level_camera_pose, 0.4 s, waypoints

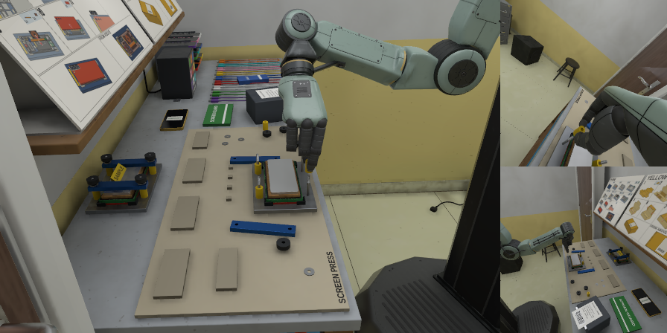R 105 394 702, -1 100 -6, 1 -6 -100, 2, tips 19 41 148, 22 72 150, 9 53 77, -13 50 69. Base. Camera 504, -2 50 87, 100 3 0
R526598425499600494501494400002t500500500i500500500m500500500r500500500 B500500500

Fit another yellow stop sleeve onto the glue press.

R526600426500600495501495400000t500506499i500495499m500499501r500500501
